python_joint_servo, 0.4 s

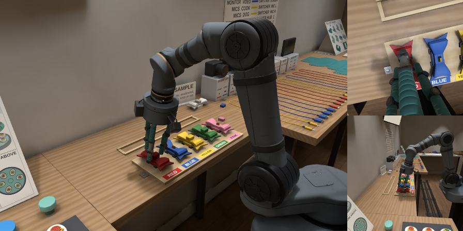R joints -55 51 10 110 -15 56 -41, 520 150 915, 22 1 -97, 50 -86 11, 40. Torso joints 632. Base. Camera -52 613 1383, 65 -63 -43, -69 -72 0
arm.servo_j([-0.955, 0.888, 0.171, 1.914, -0.270, 0.969, -0.723])
arm.gripper.move(0.040)
torso.move(0.632)
base.move(0.000, 0.000, 0.000)

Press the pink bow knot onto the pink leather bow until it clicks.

arm.servo_j([-0.922, 0.870, 0.139, 1.852, -0.310, 1.084, -0.736])
